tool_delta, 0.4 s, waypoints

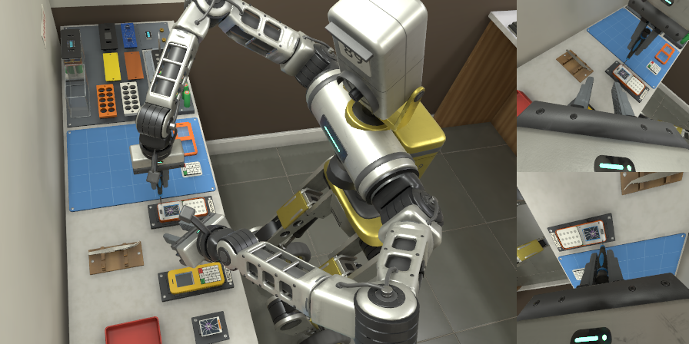R -123 899 650, 0 100 0, -96 0 -29, 16. L -65 867 500, -58 64 50, 66 0 76, 34. Base. Camera 1006, 10 78 61, 99 -12 0

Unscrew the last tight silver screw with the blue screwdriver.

R501502503500500392485 L500500501 B500500500
